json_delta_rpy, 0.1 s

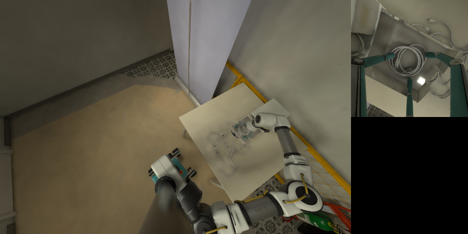R 676 -89 873, 14 -2 -99, -98 15 -14, 90, tips 0 -51 199, 45 26 201, -45 27 200. Base. Camera 98 40 1777, 23 30 -93, 79 -62 0

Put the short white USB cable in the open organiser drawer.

{"arm": {"position": {"x": -0.6, "y": 0.4, "z": 1.7}, "grip": 0.55, "middle": {"middle_x": 0.5, "middle_y": -0.7, "middle_z": -1.0}}}
